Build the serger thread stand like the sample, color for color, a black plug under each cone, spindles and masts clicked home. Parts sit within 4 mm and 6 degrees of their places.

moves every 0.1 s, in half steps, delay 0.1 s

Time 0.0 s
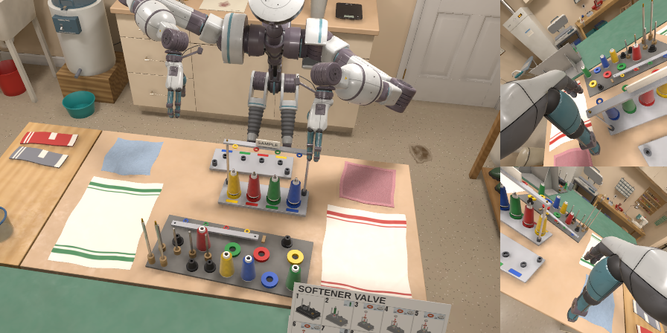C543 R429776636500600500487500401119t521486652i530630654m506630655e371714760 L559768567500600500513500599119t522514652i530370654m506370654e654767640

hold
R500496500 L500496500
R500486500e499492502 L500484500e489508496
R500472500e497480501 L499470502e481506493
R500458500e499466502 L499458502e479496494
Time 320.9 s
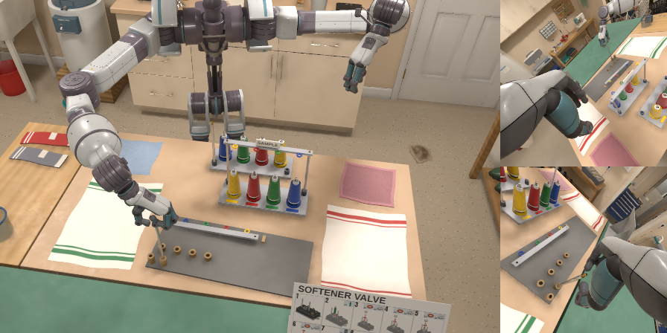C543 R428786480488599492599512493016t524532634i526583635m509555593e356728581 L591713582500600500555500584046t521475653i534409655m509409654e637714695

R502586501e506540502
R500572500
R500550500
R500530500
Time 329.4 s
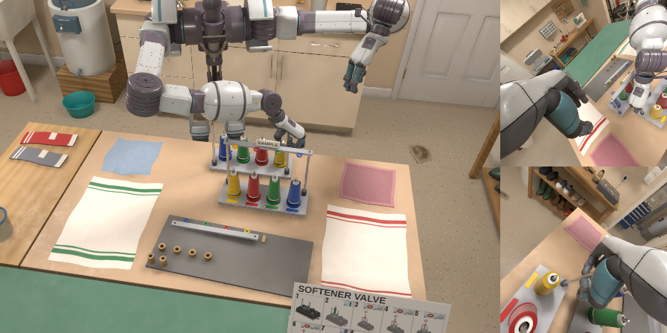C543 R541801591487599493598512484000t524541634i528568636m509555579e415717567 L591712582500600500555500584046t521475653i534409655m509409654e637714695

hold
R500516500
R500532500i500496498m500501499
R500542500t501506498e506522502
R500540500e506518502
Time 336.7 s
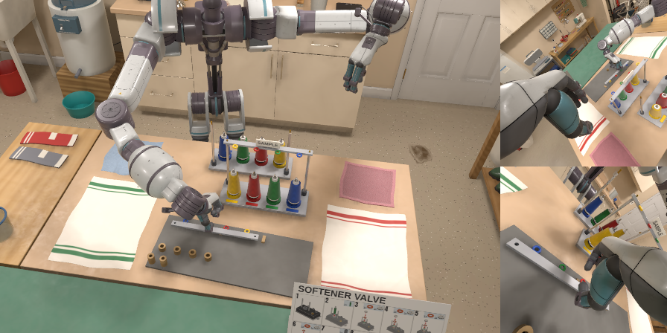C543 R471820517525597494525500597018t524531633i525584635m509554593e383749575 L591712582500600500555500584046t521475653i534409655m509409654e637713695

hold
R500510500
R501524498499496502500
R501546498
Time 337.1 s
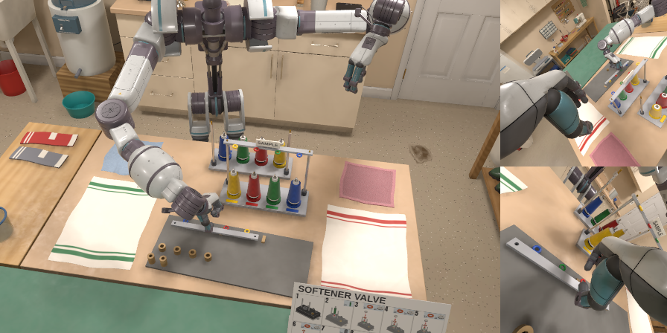C543 R471821517525597494525500597018t524531633i525584635m509554593e384750575 L591712582500600500555500584046t521475653i534409655m509409654e637713695

R501564498
R500564500e514526503
R502546501e510516502
R498522499e504506501
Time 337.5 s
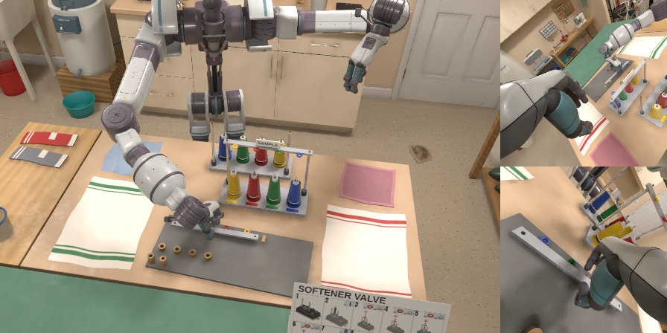C543 R471833517525597494523500597018t524531633i525584635m509554593e388756575 L591713581500600500555500584046t521475653i534409655m509409654e637714695

hold
hold
hold
hold
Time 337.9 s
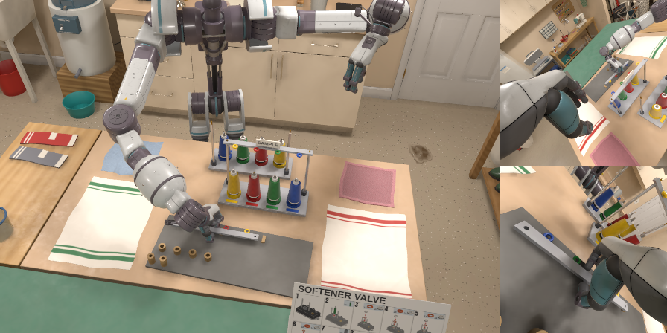C543 R471835517525597494523500597018t524531633i525584635m509554593e388756575 L591712582500600500555500584046t521475653i534409655m509409654e637714695

Rt500503500i500496500
Rt500505500i500495500
hold
Ri500495500
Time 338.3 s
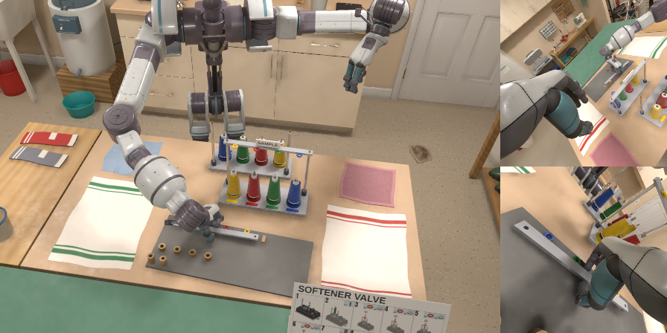C543 R471835517525597494523500597013t524534633i526581635m509554593e388756575 L591712582500600500555500584046t521475653i534409655m509409654e637714695

Rt500502500i500495500
Ri500495500
Rt500498500i500499500
Rt501501499i501497499m500500499
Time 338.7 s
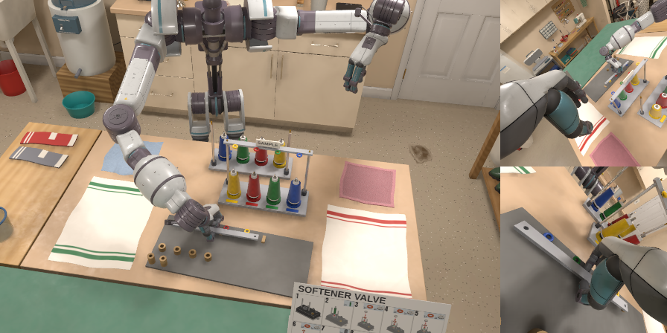C543 R471835517525597494523500597009t524535633i526576636m509554593e388756575 L591712582500600500555500584046t521475653i534409655m509409654e637714695

Rt501505498i501495497m500499496
Rt501508497i501493496
R500492500m500500496
R501478498t500509497i501492497m500500496
R501462498m500500496
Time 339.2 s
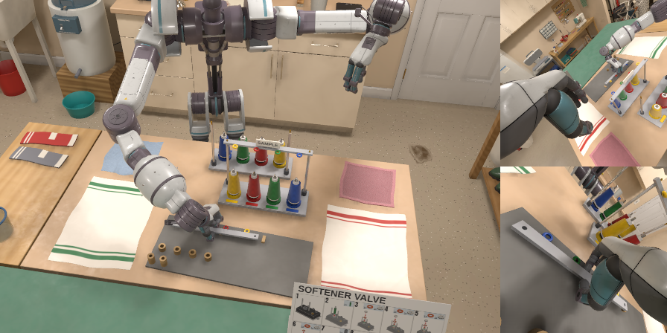C543 R471834517525597494523500597007t524537632i527575634m509554588e387755575 L591712582500600500555500584046t521475653i534409655m509409654e637714695

R500452500m500500496
R499452502m500500496
R500460500e489478496
R500474500t502508497m500500496e495484496
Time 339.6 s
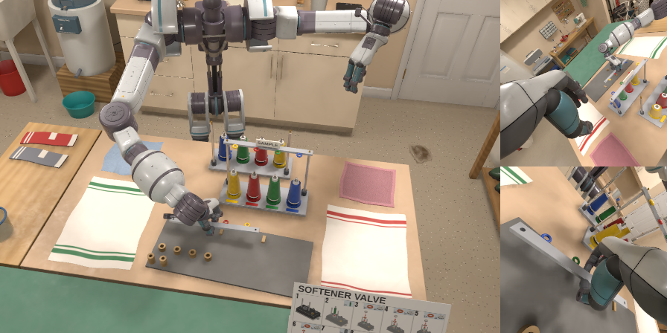C543 R471825517525597494523500597006t523538632i527575635m509554583e385752575 L591712582500600500555500584046t521475653i534409655m509409654e637714695

Re498492499
hold
Rm500502499
R500500500
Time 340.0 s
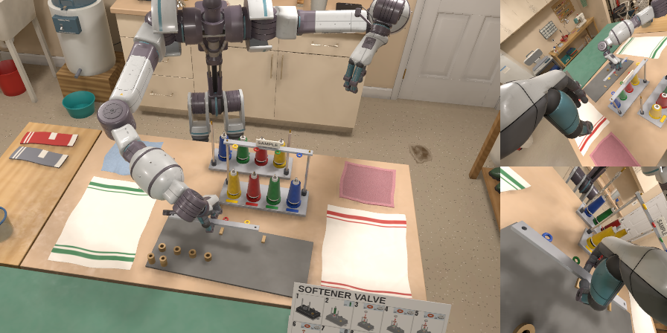C543 R471822517525597494523500597006t524538632i527575635m509554580e385750574 L591712582500600500555500584046t521475653i534409655m509409654e637714695

R500488500
R500476500
R507452505
R516426515e487468495
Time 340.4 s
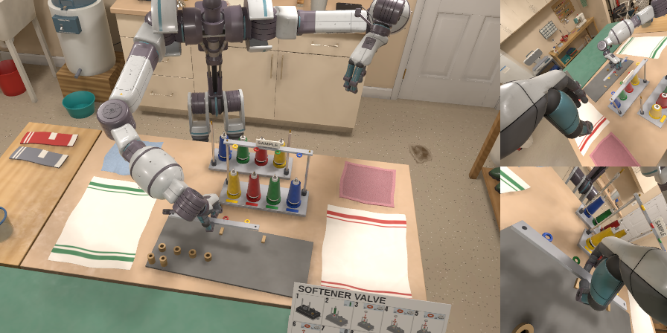C543 R471820517525597494523500597007t524538632i527575635m509556579e384749574 L591712582500600500555500584046t521475653i534409655m509409654e637714695

R530408527e488458493
R542406536503498499500e494460493
R552412544e503466493
R555416547e507470492
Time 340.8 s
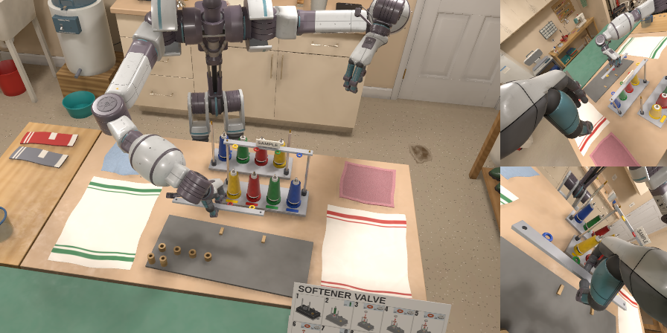C543 R477803522525597494523500597007t524538632i527575635m509556579e382742573 L591712582500600500555500584046t521475653i534409655m509409654e637713695

R558418549502498501500e512468492
R557422552e516470491
R557424557504498500500e519472490
R556422559e518470492
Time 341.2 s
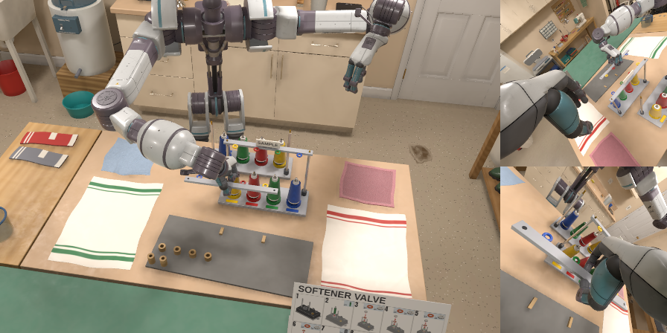C543 R488787532524597495522500598007t524538632i527575635m509556579e384735571 L591713582500600500555500584046t521475653i534409655m509409654e637714695

R554430564e517474494
R551432572503498499500e515474495
R546438580e510476495
R538444588504498500500e504480495
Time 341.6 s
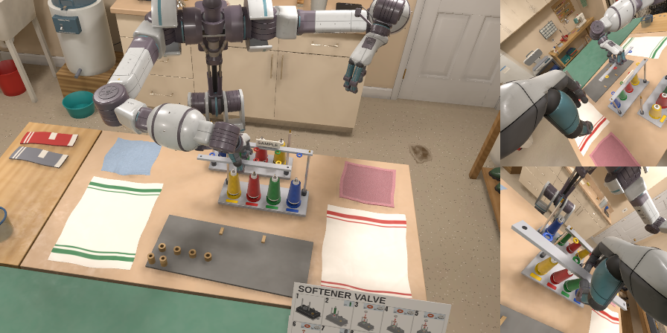C543 R501770548524597496521498598007t524538632i527575635m509556579e388728570 L591712582500600500555500584046t521475653i534409655m509409654e637713695

R527454595e496486499
R519464600e491490501
R508476606503498499500e483494504
R497490611e478502506
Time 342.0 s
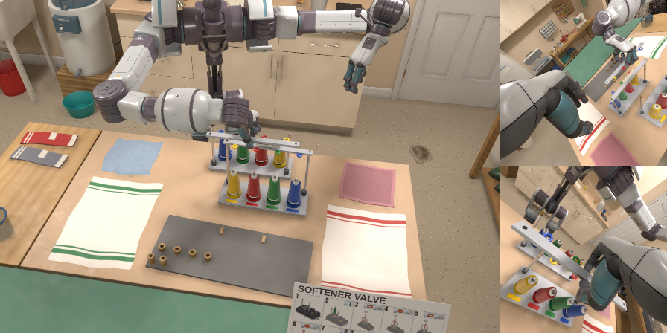C543 R506761568524597497521498598007t524538632i527575635m509556579e386725570 L591712582500600500555500584046t521475653i534409655m509409654e637713695

R491504610504498500500e476510506
R490512608e476512506
R490532597e481522505
R491548583e484528507
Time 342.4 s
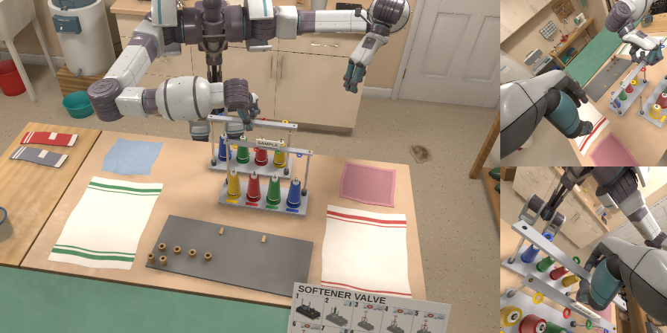C543 R505763590524597498520497598007t524538632i527575635m509556579e381727571 L591713582500600500555500584046t521475653i534409655m509409654e637714695

R493554555
R496546526502498501500
R500530506
R500514500
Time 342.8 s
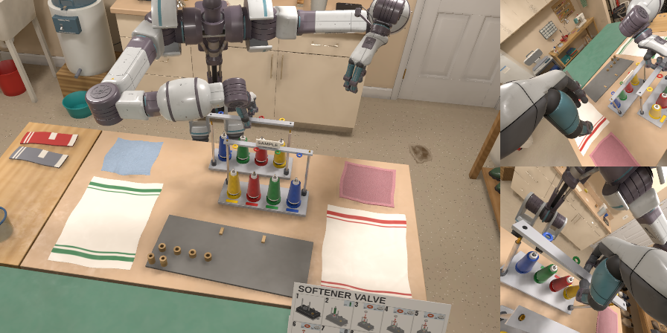C543 R504773600523597499519497598007t524538632i527575635m509556579e380732572 L591712582500600500555500584046t521475653i534409655m509409654e637714695

hold
hold
hold
R501500498502500501500
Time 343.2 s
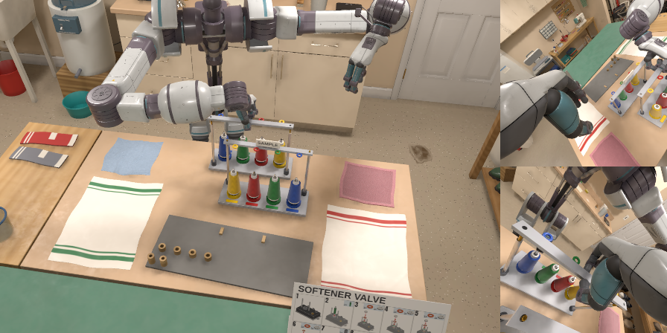C543 R504774600523597499519496598007t524538632i527575635m509556579e380732572 L591712582500600500555500584046t521475653i534409655m509409654e637714695

R504502495
R504504495
R503508499499498502500
R500510500
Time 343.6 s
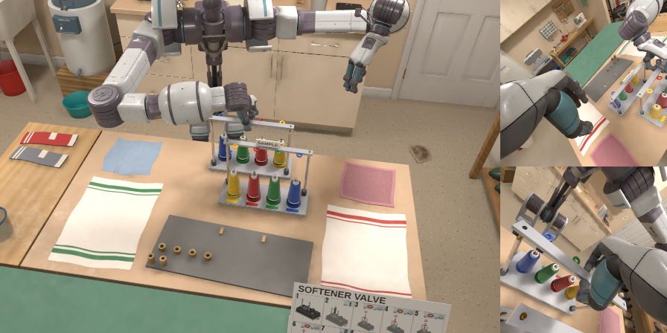C543 R504774599523597500519495598007t524538632i527575635m509556579e381733572 L591713582500600500555500584046t521475653i534409655m509409654e637714695

R499510502
R500510500
R500512500
R500512500
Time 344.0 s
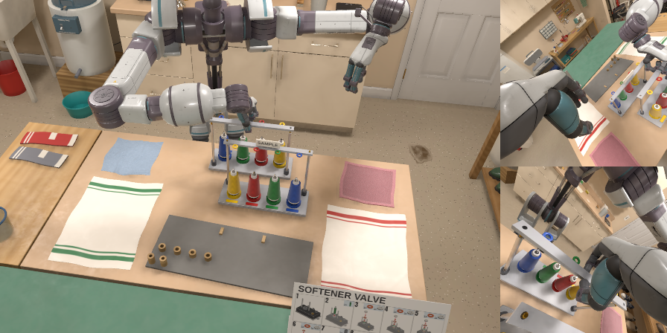C543 R504777599522597500518496598007t524538632i527575635m509556579e381734572 L591712582500600500555500584046t521475653i534409655m509409654e637714695

R500512500
R500510500
R500506500
hold
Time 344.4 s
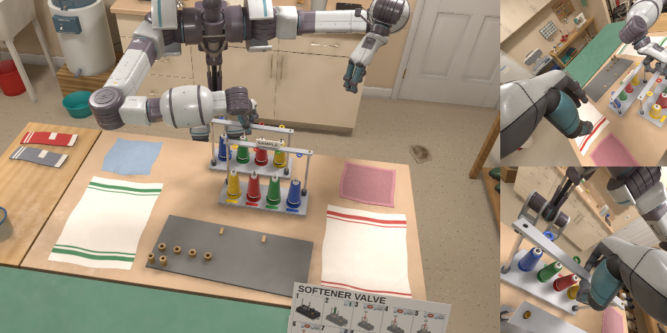C543 R504779599522597500518496598007t524538632i527575635m509556579e381736572 L591712582500600500555500584046t521475653i534409655m509409654e637714695

R500502500
R500504500
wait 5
R499502502500502500500
hold
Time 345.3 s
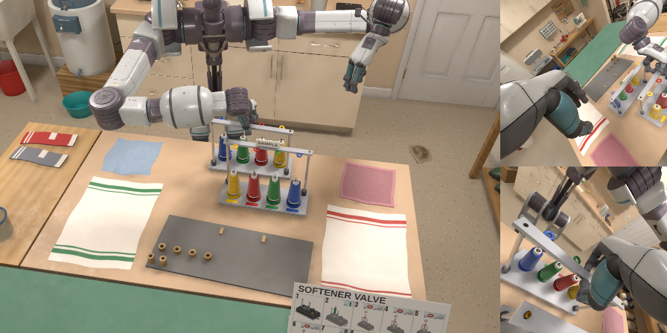C543 R504779600522598500518496598007t524538632i527575635m509556579e381736572 L591712582500600500555500584046t521475653i534409655m509409654e637714695

R501502503
hold
R501504503500502500500
hold
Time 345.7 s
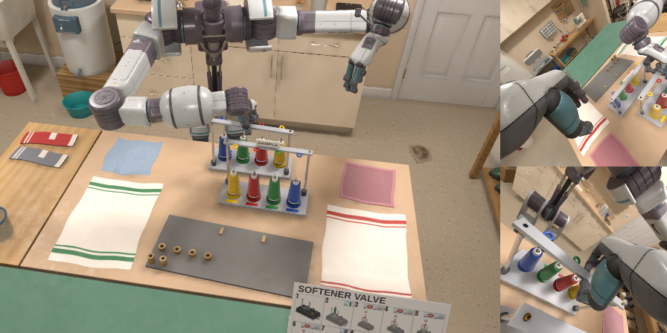C543 R504779600522598500519496598007t524538632i527575635m509556579e381736572 L591712582500600500555500584046t521475653i534409655m509409654e637714695

hold
R501500503
hold
R500502500
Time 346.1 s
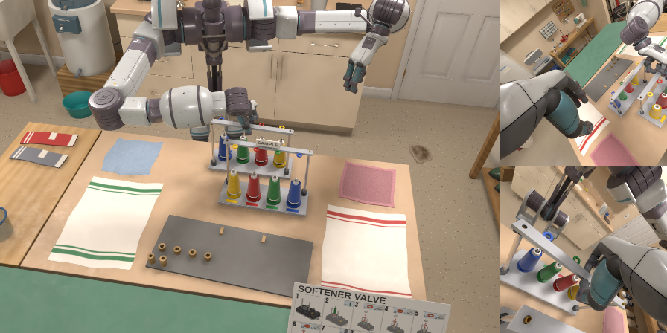C543 R504780600522598500520496598007t524538632i527574635m509556579e381736572 L591712582500600500555500584046t521475653i534409655m509409654e637714695

R500504500
hold
R502502501
R500502500
hold
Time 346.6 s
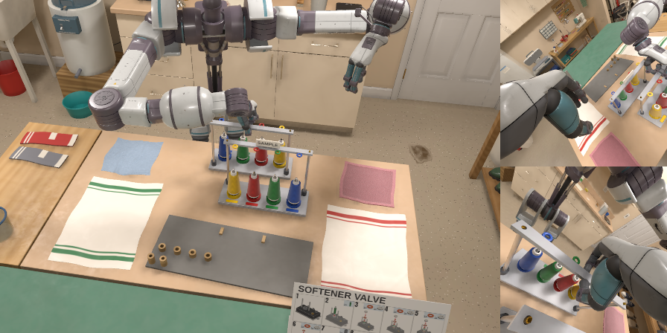C543 R504780600522598500520496598007t524538632i527574635m509556579e381737572 L591712582500600500555500584046t521475653i534409655m509409654e637714695

R500502500
R502502501
hold
hold
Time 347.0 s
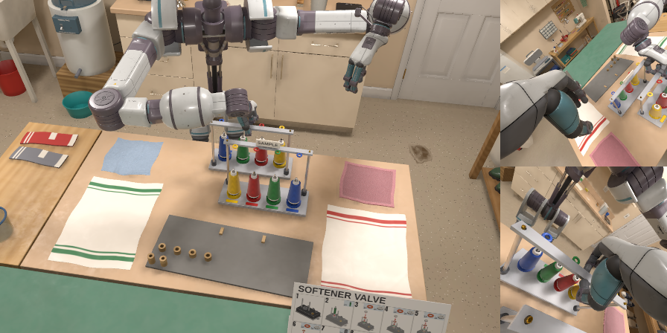C543 R504781600522598500520496598007t524538632i527574635m509556579e381737572 L591712582500600500555500584046t521475653i534409655m509409654e637714695

R500500500t502507498
Rt501503499i501496498
Rt499500500i500499500
R500498500t500499500i500501500
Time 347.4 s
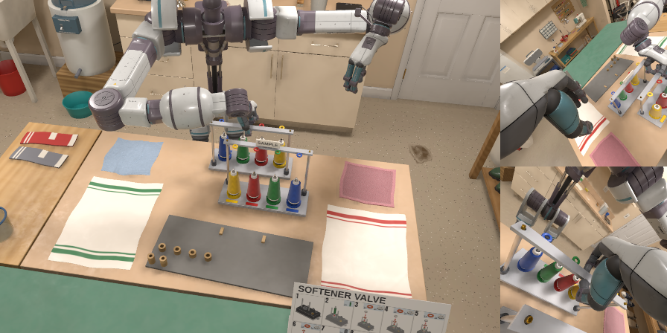C543 R504781600522598500520496598008t524537633i527575635m509556579e381737572 L591712582500600500555500584046t521475653i534409655m509409654e637714695

hold
Rt500499499i500501499
Rt500498499i500501499
Rt500494500i499506500m500500501
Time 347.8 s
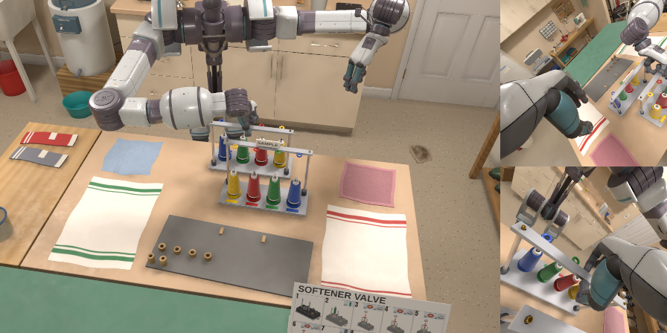C543 R504781600522598500520496598011t524535632i526577635m509556579e381737572 L591712582500600500555500584046t521475653i534409655m509409654e637714695

Rt500491501i498512500m500499506
Rt500490502i498512500m500500507
Rt499490505i498511501m500500507
Rt498490511i498510508m500500507
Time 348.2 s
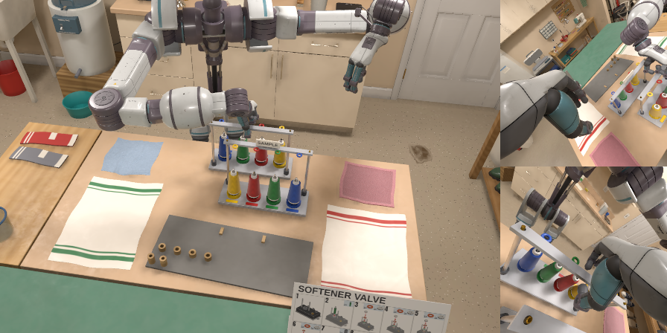C543 R504781600522598500520496598026t524525634i525589635m509555585e381737572 L591712582500600500555500584046t521475653i534409655m509409654e637714695

Rt497494510i498508509m500499506
Rt497498505i498505507m500499505
Rt499500501
hold
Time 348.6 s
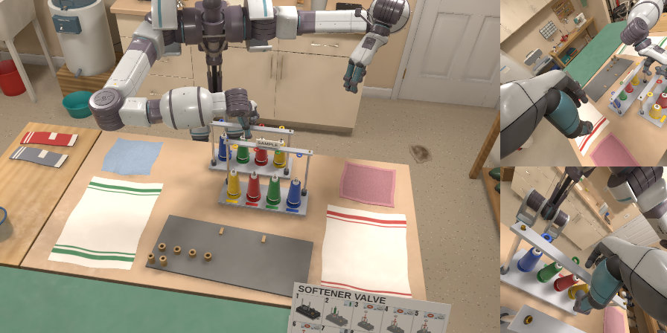C543 R504781600522598500520496598038t521518644i522598644m509554592e381737572 L591712582500600500555500584046t521475653i534409655m509409654e637714695

Rt501499500
R500492500t501499500
R500478500
R495452502
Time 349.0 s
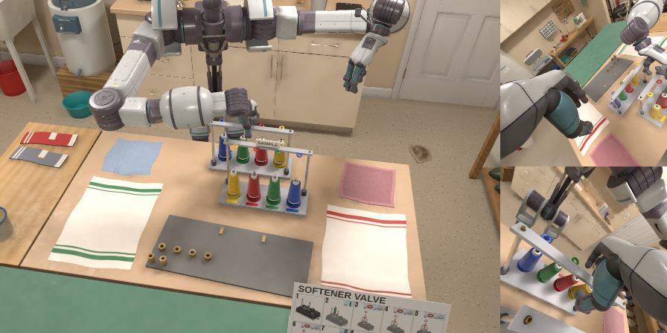C543 R504779600522598500520496598039t522517644i522598645m509554593e381736572 L591712582500600500555500584046t521475653i534409655m509409654e637714695

R487426506e490460498
R468414511e471452504
R445418519e451454511
R424432528e430468520
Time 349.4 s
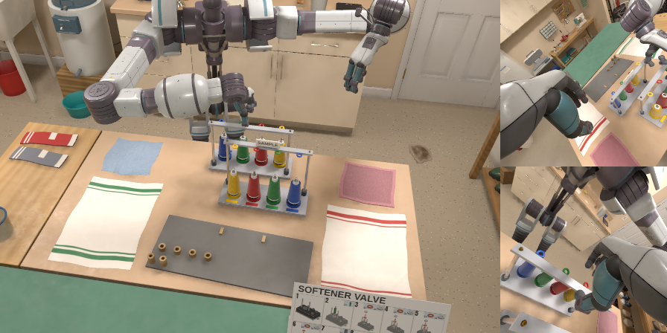C543 R500764602522597499520496598039t522517644i522598645m509554593e378729572 L592712582500600500555500584046t521475653i534409655m509409654e637713695

R410444531e418474528
R408452533e413478535
R410456533e417482536
R427464527e434486532
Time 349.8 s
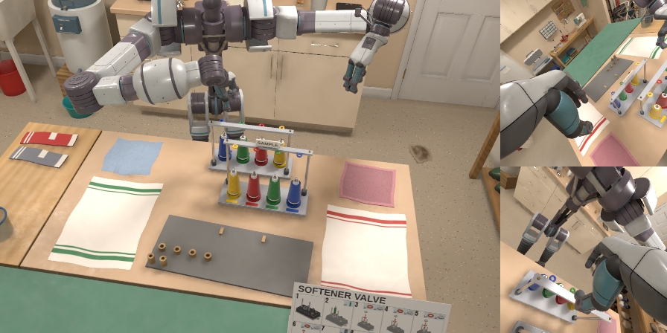C543 R480752609523597499520496598039t522517644i522598645m509554593e358722580 L591712582500600500555500584046t521475653i534409655m509409654e637714695

R450478519e454492523
R475488509
hold
hold
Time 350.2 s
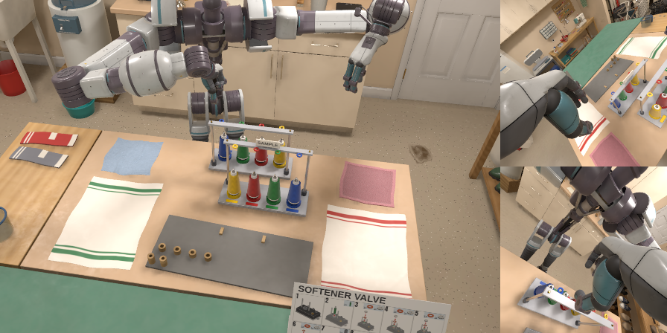C543 R473748612523597499520496598039t522517644i522598645m509554593e352721583 L591712582500600500555500584046t521475653i534409655m509409654e637714695

hold
hold
hold
hold
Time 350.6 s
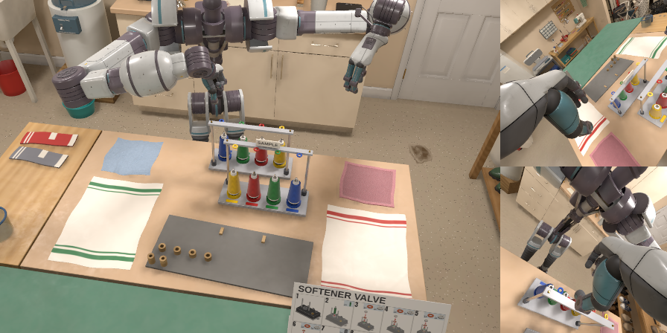C543 R473748612522597500520496598039t522517644i522598645m509554593e352721583 L591712582500600500555500584046t521475653i534409655m509409654e637714695

hold
R500500500
hold
hold
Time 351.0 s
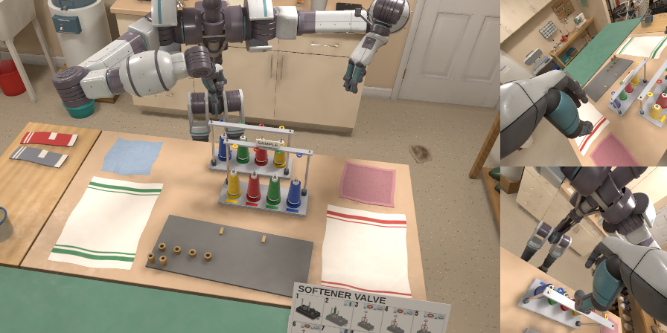C543 R473748612522598500520496598039t522517644i522598645m509554593e352721583 L591712582500600500555500584046t521475653i534409655m509409654e637714695

hold
hold
hold
hold
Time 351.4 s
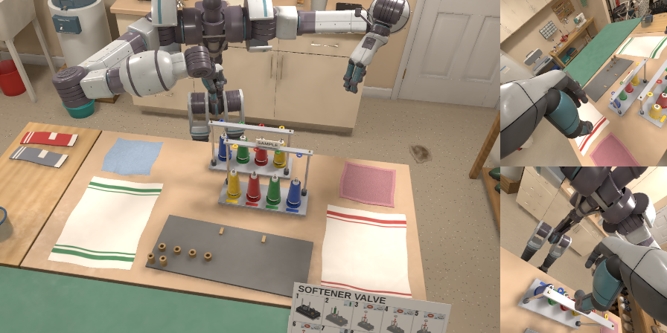C543 R473748612522597500520496598039t522517644i522598645m509554593e352721583 L591712582500600500555500584046t521475653i534409655m509409654e637714695

done
